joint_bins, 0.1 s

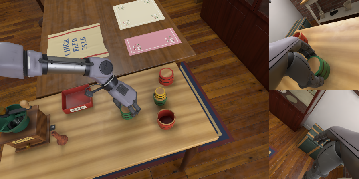R joints 28 -15 57 161 50 -170, 623 -10 216, 0 0 -100, 100 0 0, 96, tips 15 -12 123, 26 105 124, 5 106 125, -16 106 122, -40 102 103. L joints -28 19 87 63 -43 -79, 198 308 31, 0 0 -100, -64 77 0, 51, tips 14 -13 125, 23 -79 126, 5 -79 126, -11 -40 66, -27 -38 59. Torso joints 703. Base. Camera 172 -55 664, 12 57 -81, 93 -34 -11

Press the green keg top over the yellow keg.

128 128 128 128 128 128 255 128 128 128 128 128 128 128 128 128 128 128 128 128 128 128 128 128 128 128 128 128 92 129 118 125 128 133 127 128 132 126 128 128 127 128 128 127 128 128 128 128
